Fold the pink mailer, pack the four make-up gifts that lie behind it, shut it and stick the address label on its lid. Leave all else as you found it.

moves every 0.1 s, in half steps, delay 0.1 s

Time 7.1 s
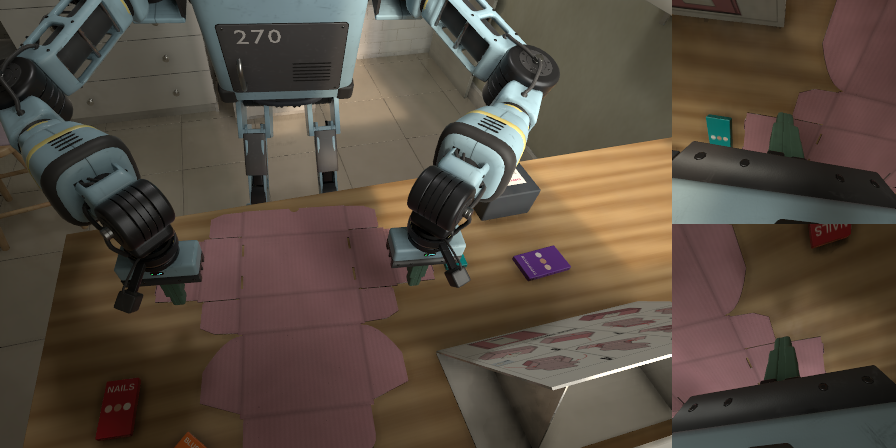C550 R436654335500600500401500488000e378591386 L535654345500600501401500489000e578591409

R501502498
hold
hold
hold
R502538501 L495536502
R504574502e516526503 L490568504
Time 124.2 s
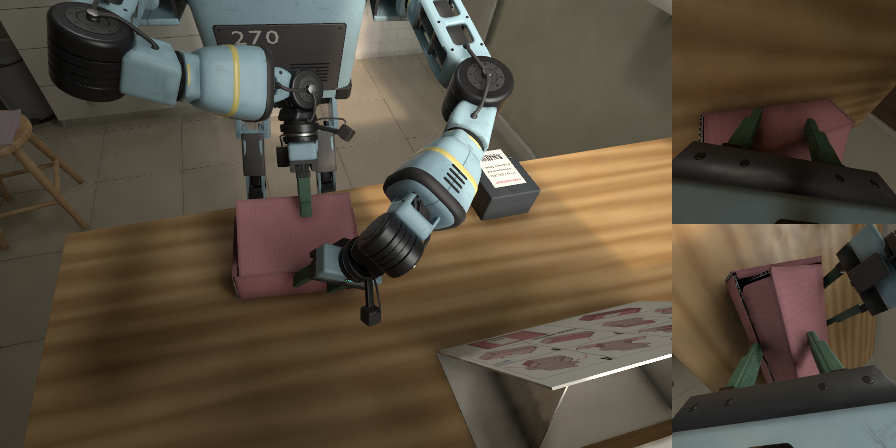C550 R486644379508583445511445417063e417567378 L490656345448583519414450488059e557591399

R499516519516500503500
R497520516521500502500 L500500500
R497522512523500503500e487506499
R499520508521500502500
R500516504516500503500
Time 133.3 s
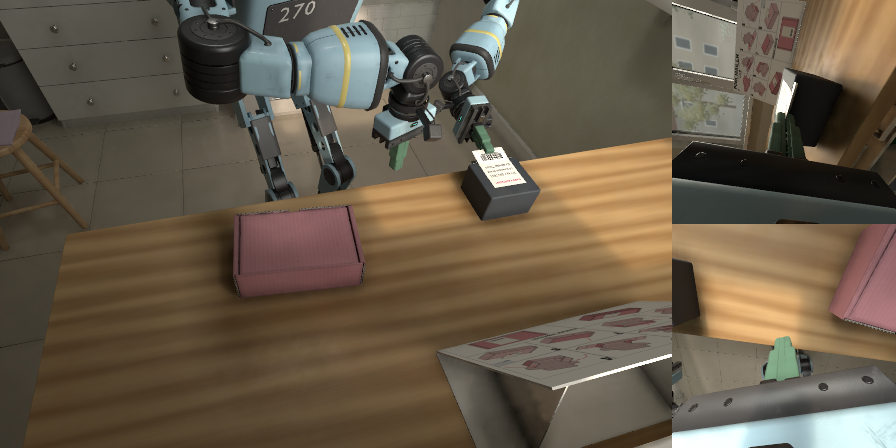C550 R530636404500600500420500440000e455573387 L588647429522514404497599514000e609597538

L474406526500496500500e514458528
L434422518498488499500e503486482
L398462496500480500500e483536421
L380488480500476500500e460570383
L375496478501474498500e434586368
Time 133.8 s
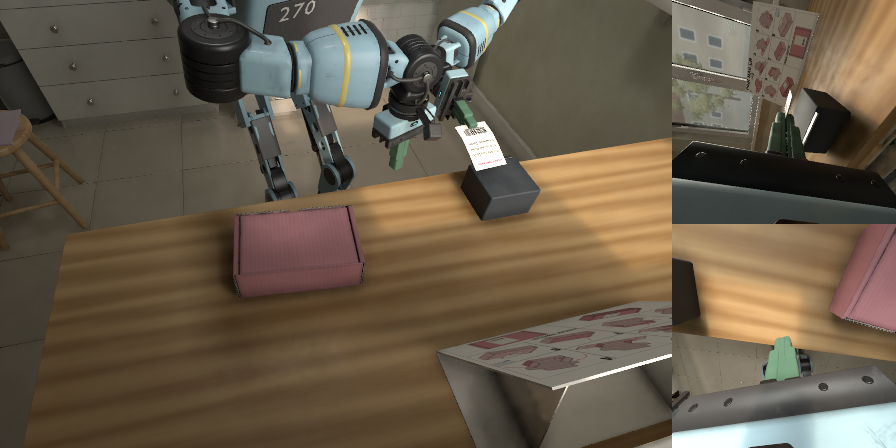C550 R530636404500600500420500440000e455573387 L571632432532514406495599513000e609596533

L374496479500474500500e410588369
L374498479500474500500e389584377
L372498479498474499500e364592401
L382498481498476499500e355598443
L429498489500486500500e405562479
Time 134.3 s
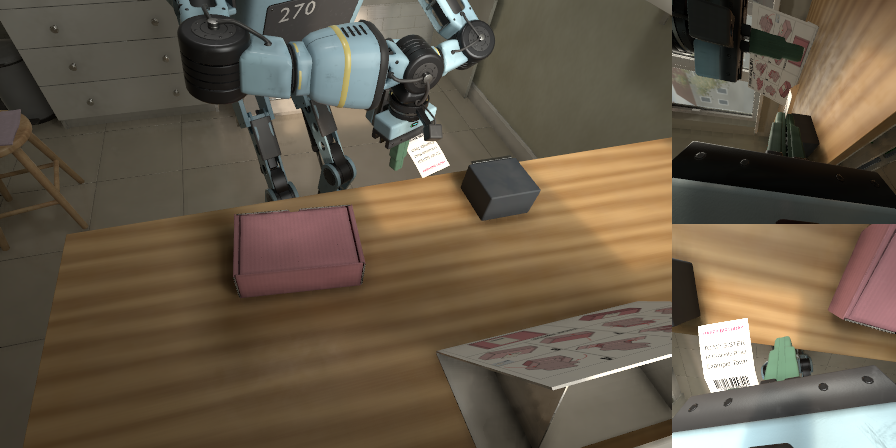C550 R530636404500600500420500440000e455573387 L540631426552514416493599512000e583620500

hold
L503500499500500500500
L503502499500500500500
hold
hold
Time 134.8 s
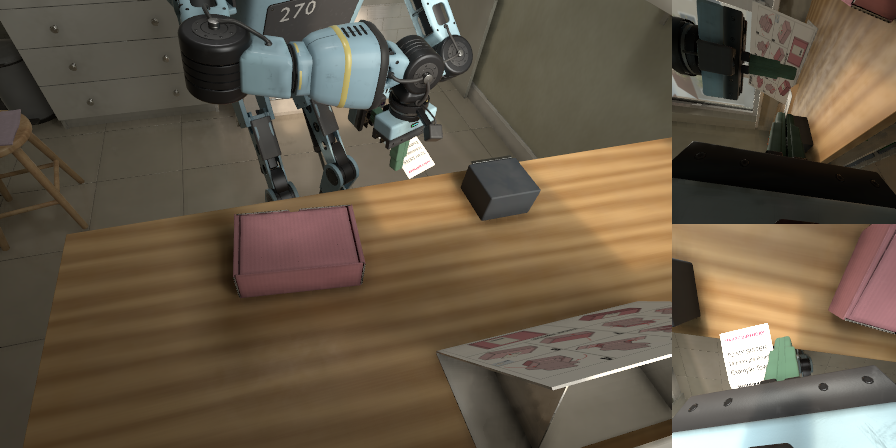C550 R530636404500600500420500440000e455573387 L532631424558514420492599512000e571628497

hold
B502499496
B506497486
B512493472
B517489457
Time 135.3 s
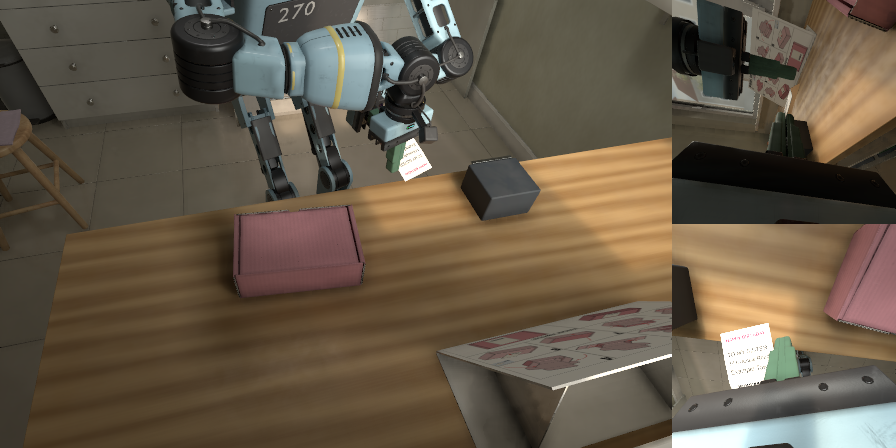C550 R527636401500600500418500442000e453573386 L529631421555514418492599511000e571628494

B522485445
B525483437
B528481432
B528481430
B527482431
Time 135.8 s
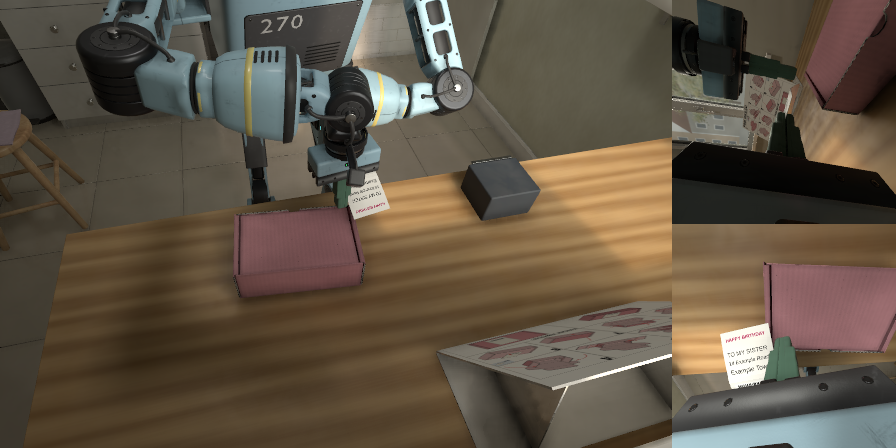C550 R499636374500600500407500462000e425573378 L506631394535514408495599513000e563628459

B525483436
B522485445
B518488456
B513492468
B506496483
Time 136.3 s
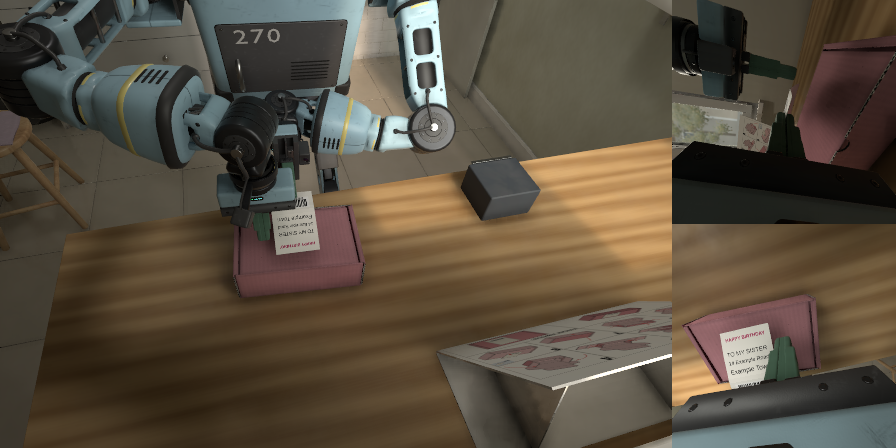C550 R468636357500600500401500483000e395573377 L478631374515514402498599514000e548628423

hold
hold
hold
hold
hold
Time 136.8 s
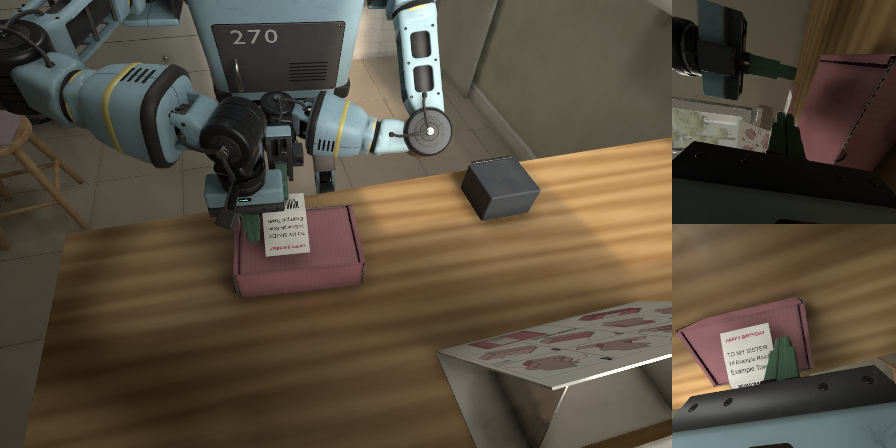C550 R465636356500600500401500485000e391573377 L476631374513514402498599514000e545628420

hold
hold
R519506497 L499524502e503518519
R536514496 L500546504500502500500e506532537
R543516496 L502542505e504530536
R542514494 L500528504e502520527
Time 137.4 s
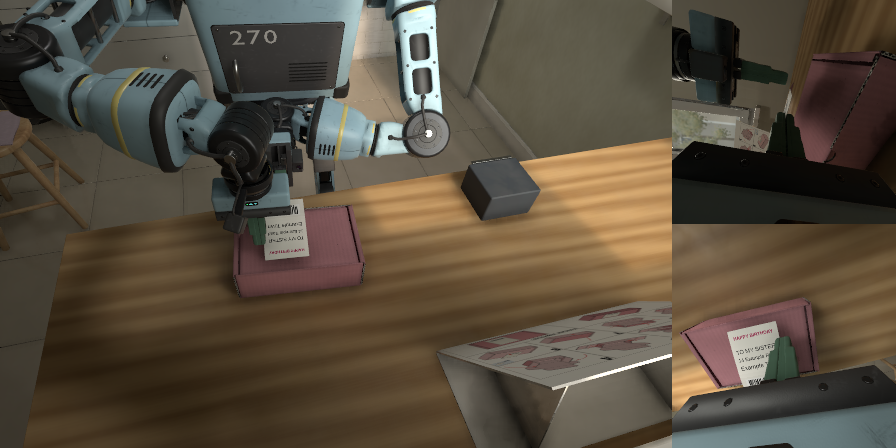C550 R469638356500600500401500485000e395574376 L476636374513514402498599514000e546631423

R541516496 L498524506e499516523
R539518495 L497522507e500516522
R523530497 L500522506
R507542499 L500520504
R500536500 L498512504
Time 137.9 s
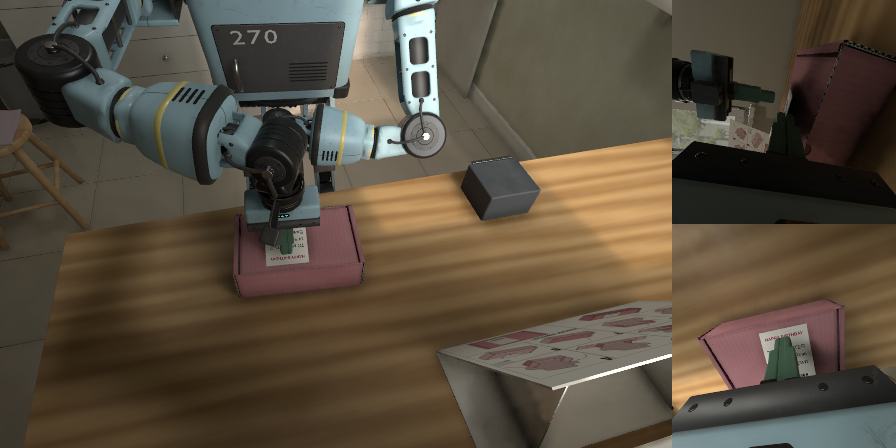C550 R479643355500600500401500485000e405577376 L476643375512514402498599514000e546636430

R500522500
R500514500
R500512500
R500508500
L500500500500500500514
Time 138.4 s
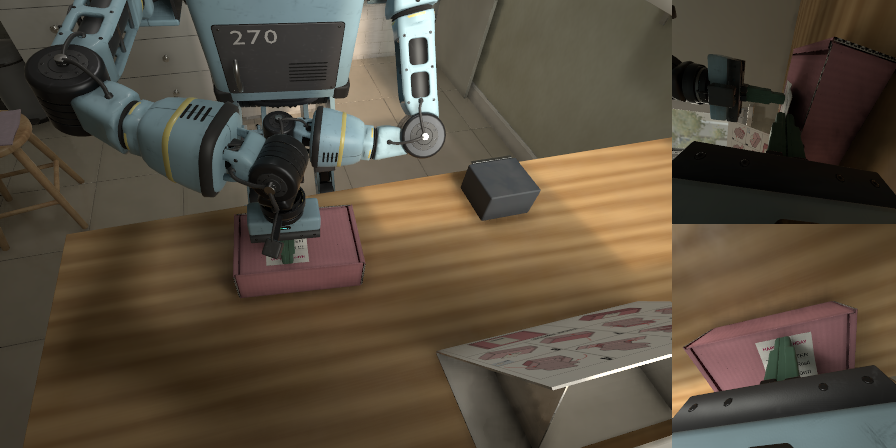C550 R479649355500600500401500485000e406581377 L476645376512514402498599514000e546636430

L500498500500500500509
R500508500 L500498506
L495498537e494526539
L490496565500500500540e489544573
L493506547500498500540e487534557
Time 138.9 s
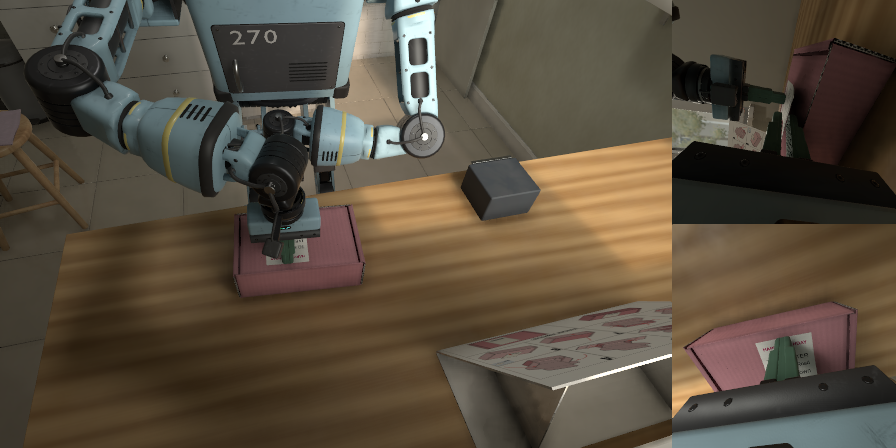C550 R479649355500600500401500485000e406581377 L475644379512514402498599514008e545638433

R499508502 L499514508500496500534
R498510521 L503512488
R493510543 L503504484
R491512557e482502501 L502500490
R490512559e482500501
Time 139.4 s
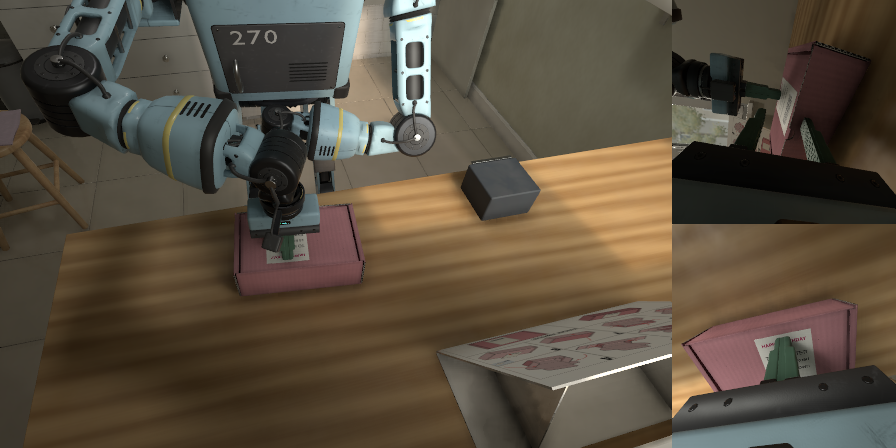C550 R479649358500600499401500485000e404581377 L475646383514514402498599514050e543643441

R491512557
R491512557
R492510555 L500500496
R492508555504500502514
R496496531502500501512
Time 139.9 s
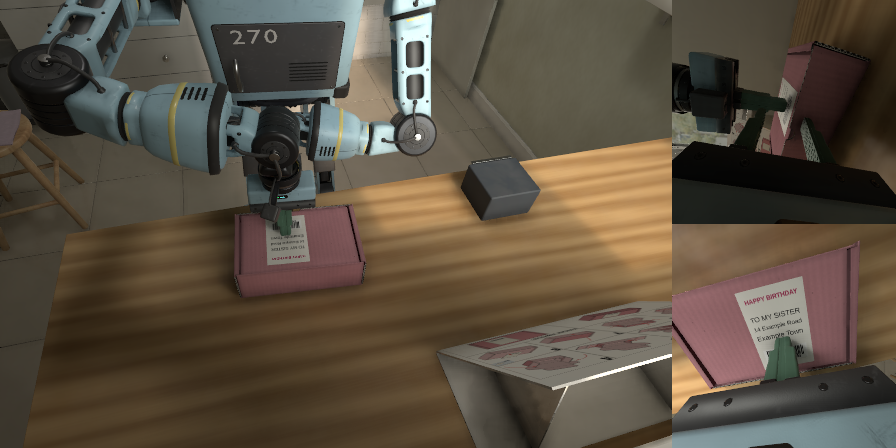C550 R477650373500600499401500485000e400581377 L475646383514514402498599514050e544642440

R500484500502500501530
R507474453
R509478421502500501528e517480496
R511494407e528488496
R513508412
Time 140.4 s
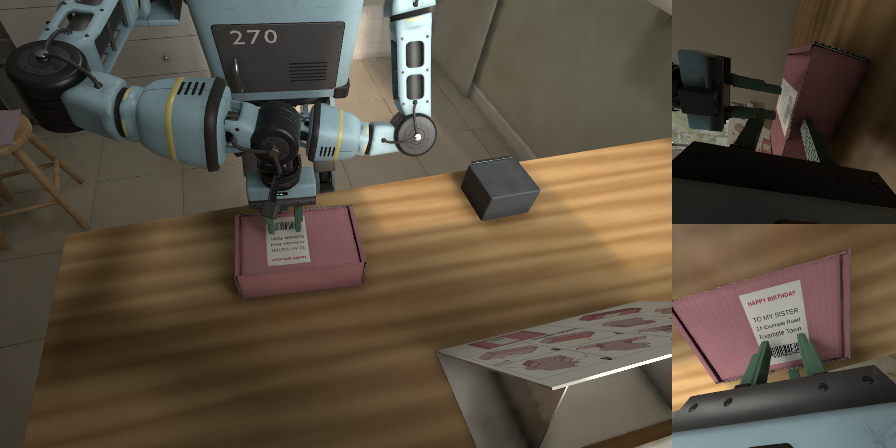C550 R477646370500600499401500485038e401579376 L475646382514514402498599514050e544642440

R508516445
R503516477
R500514496
R500512504
R496510524
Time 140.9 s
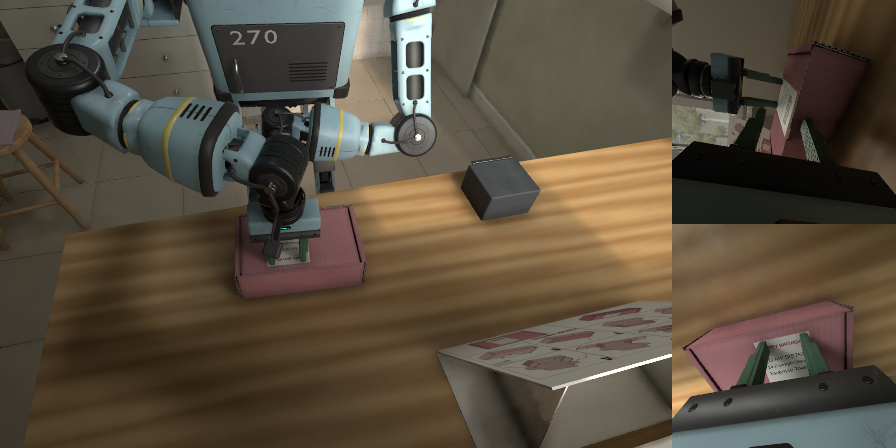C550 R479649355500600500401500485044e406580377 L475646382514514402498599514050e544642440

R493510547
R491512561
R491512563e482502501
R490512565
R491512563
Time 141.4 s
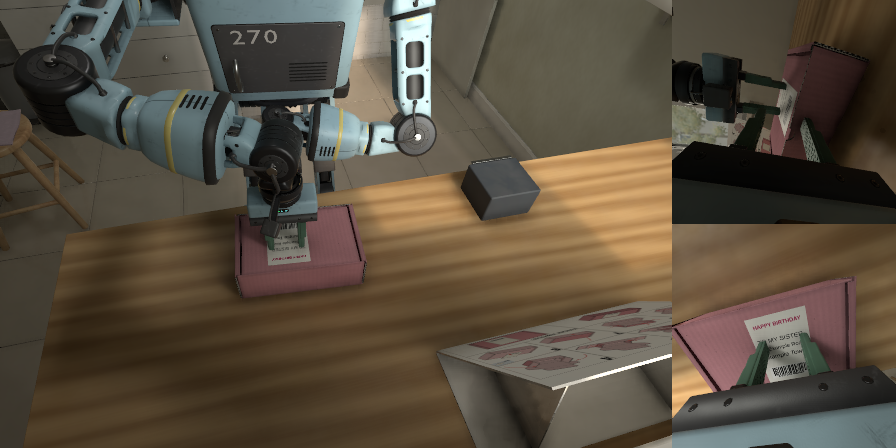C550 R478649363501600498401501486044e402581377 L475646383514514402498599514050e544643440

R491510561
R491512561
R494510541
R496510520
hold
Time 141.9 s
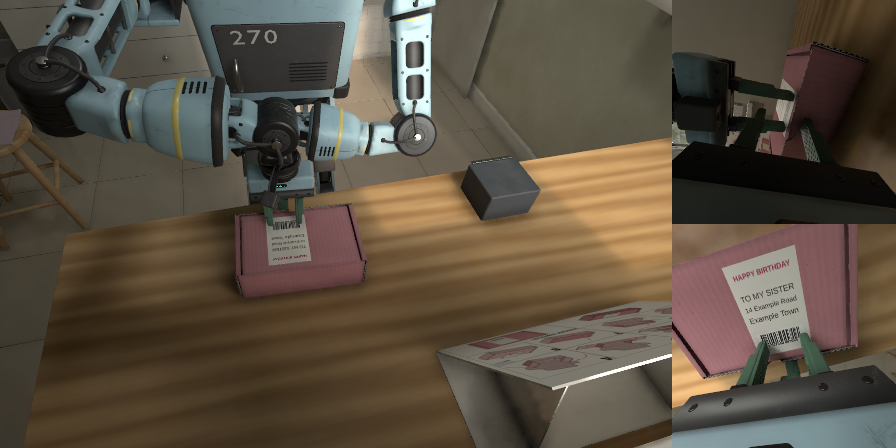C550 R476650378501600498401501486044e399582377 L475646383514514402498599514050e544643440

hold
R482460501504498502504e484472497 L525494524498490499504e502514536
R460416492504498502515e460446498 L551488548498478499512e504528573
R427416472e425448507 L569488553499466502500e498530588
R398446459502500501511e401466519 L577490543499458502508e489526587
